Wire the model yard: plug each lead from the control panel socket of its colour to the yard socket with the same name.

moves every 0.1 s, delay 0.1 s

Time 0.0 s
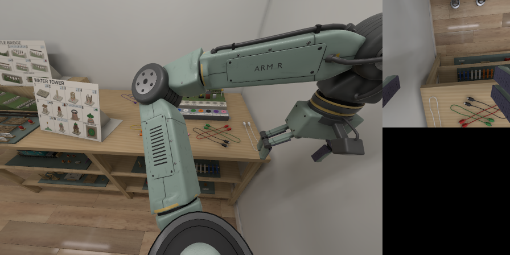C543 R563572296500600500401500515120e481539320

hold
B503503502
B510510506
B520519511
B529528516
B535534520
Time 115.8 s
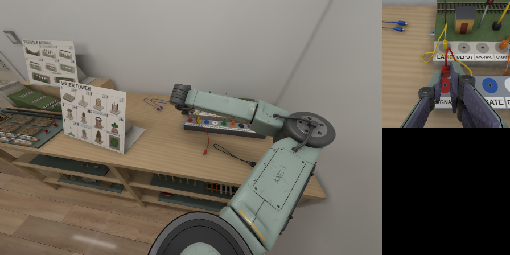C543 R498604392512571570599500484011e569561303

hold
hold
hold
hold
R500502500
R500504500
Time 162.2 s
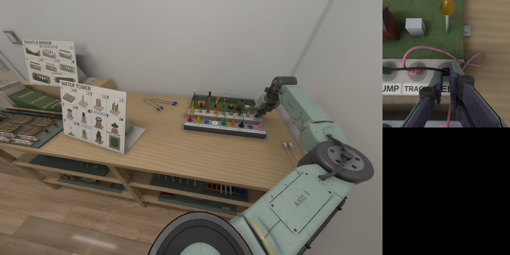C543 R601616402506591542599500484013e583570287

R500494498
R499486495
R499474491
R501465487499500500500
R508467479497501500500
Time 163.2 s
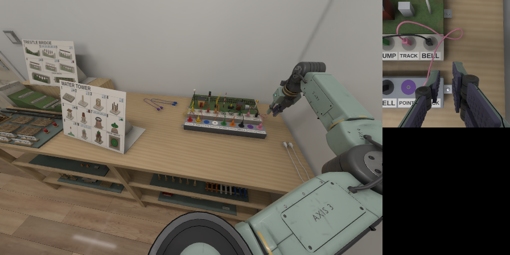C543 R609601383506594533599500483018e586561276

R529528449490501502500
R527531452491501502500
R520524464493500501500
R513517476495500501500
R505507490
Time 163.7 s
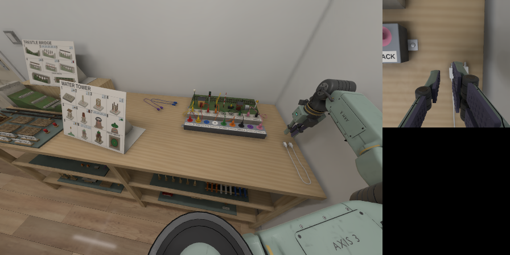C543 R623613358503598519598500482018e591565262

R502503497
hold
hold
hold
R500503503
R500507505500499500500
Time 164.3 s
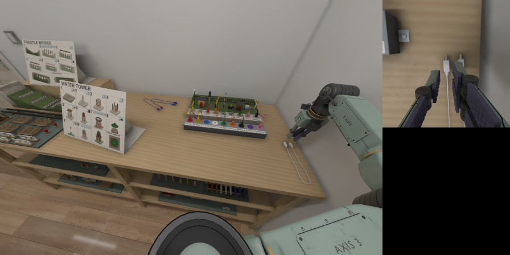C543 R625615355503599517598500482018e591566261

R501516509500497499500
R502523513500496499500
R502526512500497500500
R501524509500497500500
R501518504
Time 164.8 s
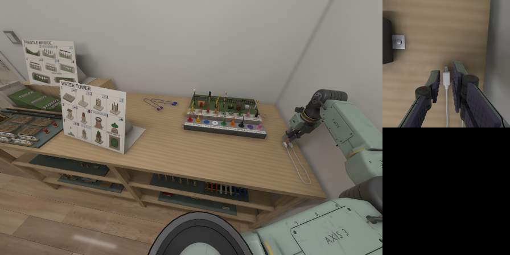C543 R625624360502599517599500486018e591570266

R500511501
R500507497
R499505494
R499503493
R500502494
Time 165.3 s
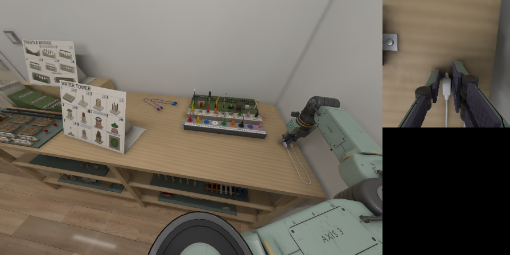C543 R625630360502599517599500488018e591573265

R500501496
hold
hold
R500501500500500500482
hold
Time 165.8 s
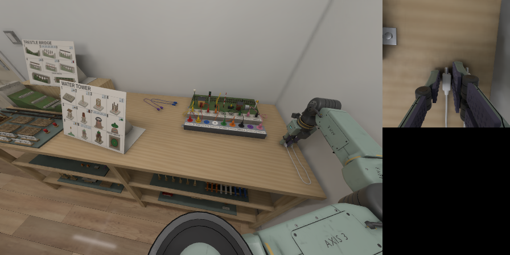C543 R625630358503599517599500488018e592573263

hold
hold
hold
hold
hold
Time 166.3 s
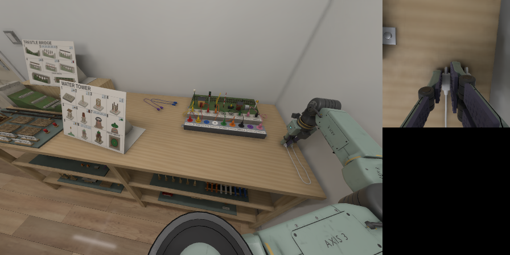C543 R625630358503599517599499488011e592573263

hold
R499497499
R499490498
R499474494
R498460490
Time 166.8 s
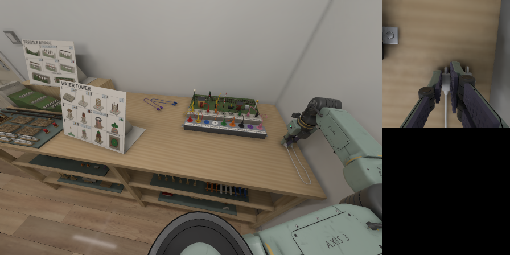C543 R625628358503599517599499488011e592572263

R496450486
R495446482
R494447475
R492450469
R491453465
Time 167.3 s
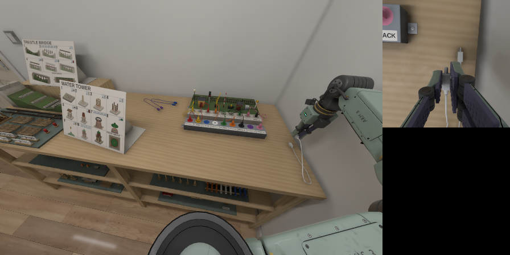C543 R623604349503598517599499488011e591560255

R490454465500500501500
R490453464
R490453463
R490453462
R490455463e492487478
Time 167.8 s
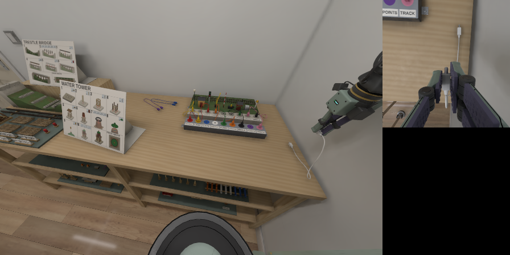C543 R618579331503598518599499488011e588548239

R488458466e495495481
R484464469e498500485
R475481479499496501500e499504485
R466501490499491501500e501509487
R458518501499484501500e504515490
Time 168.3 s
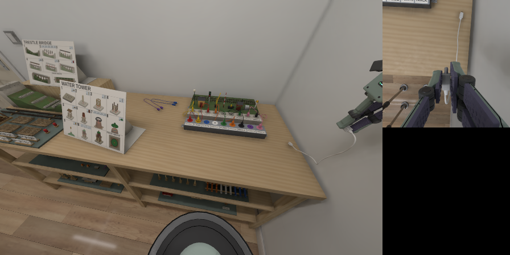C543 R609560314503598518599499489011e585545229

R453527506500479500500e503512490
R451530508500476501500e501507492
R450531508500475501500e503510497
R449532509500474501500
R449531509500473501500
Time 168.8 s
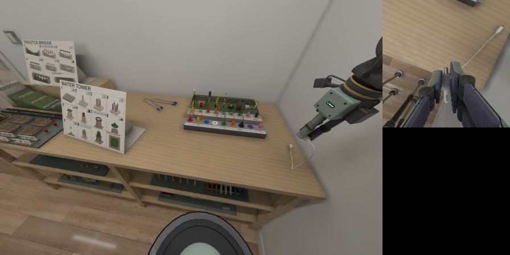C543 R586572316497599517597499525011e586550224

R450530509500474501500
R450531510500474501500
R449532510500474501500
R449531510500474501500
R451529509500475501500
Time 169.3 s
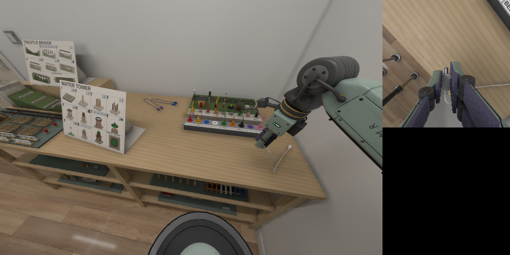C543 R559589321489599513574499567011e591560232

R450530509500475501500
R450531510500475501500
R449531510500474500500
R448530510500474500500
R449530510501474500500
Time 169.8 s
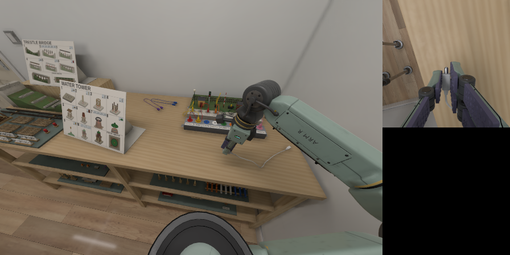C543 R533604326484599506537500593011e593567250

R452531509500475501500
R455534508500475501500
R467536507500478501500
R479536505501483500500
R491526502501490500500
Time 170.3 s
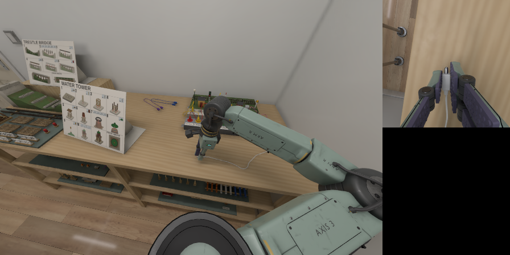C543 R510622330483599498493501600011e589575274

R497515501
R500506500
R501502500500500500500
hold
hold
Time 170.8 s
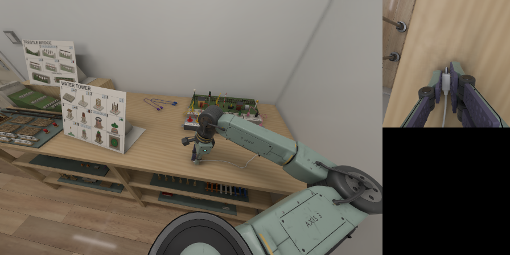C543 R507630331483599498484500599011e588579277

R500500500500500500510
R500500500500500500507
hold
hold
R500499500
R500492500
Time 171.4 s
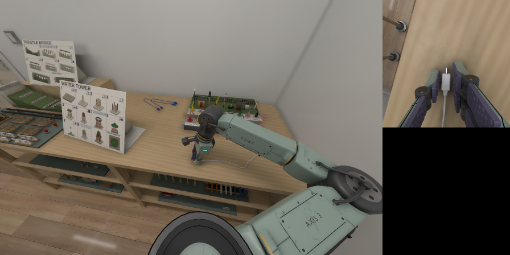C543 R507630331483599497484500599018e588579277

R500483500
R500470500500501500500
R500461500500503500500
R501470499500509499500
R501485499501516497500
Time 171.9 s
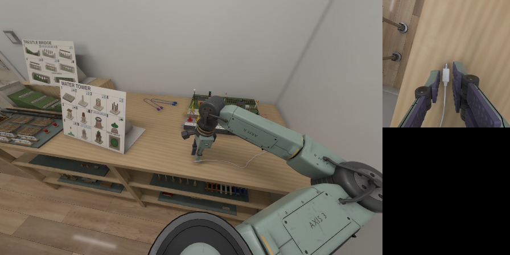C543 R507618331483599498486499599018e588573277

R501496499501524495500
R501498498501529495500
R502499498500531495500
R502499499499531494500
R501499500498532494500
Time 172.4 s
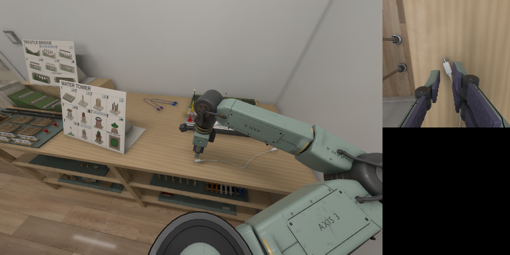C543 R508614330492600505528498596018e587562275

R501499499498532494500
R501499499498532495500
R501499500497532495500e493494513
R501499501496532495500
R501500501496532496500e491492512
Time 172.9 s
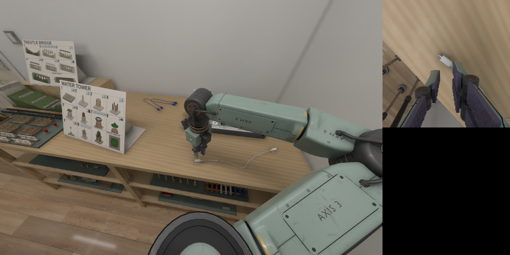C543 R509614330504600502575495565018e582551279

R501499500496532496500e493497512
R501499500495532497500e496507513
R502499502494532497500
R502500502494532498500
R502499502495532499500
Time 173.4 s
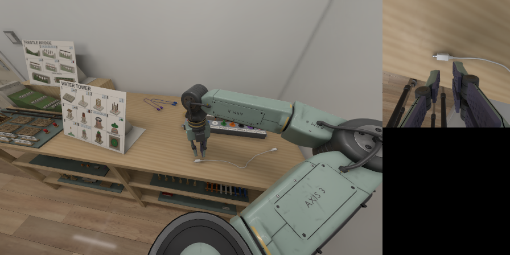C543 R509613330508599489599493514018e578551285

R502499502495531499500
R503499502494532500500e502506501
R502500502494532501500e507516500
R503500502494531502500
R504500502494532502500
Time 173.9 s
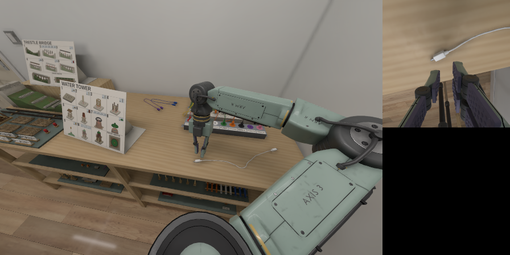C543 R510613331499597476590491458018e578551285

R504500501495532502500
R503500501495531503500
R504500501496531504500
R504500502496532504500e510502478
R504500502497530504500e510503477
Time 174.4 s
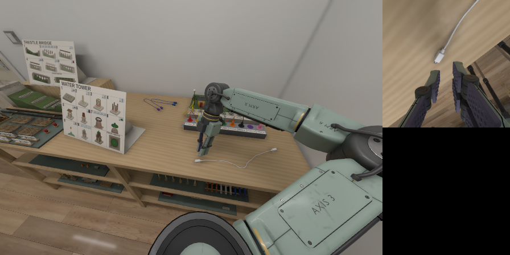C543 R512613332479594473554488416018e582551278

R504500501497527504500
R503500500498518503500
R501500500499509502500
R500500500500504501500
R500500500
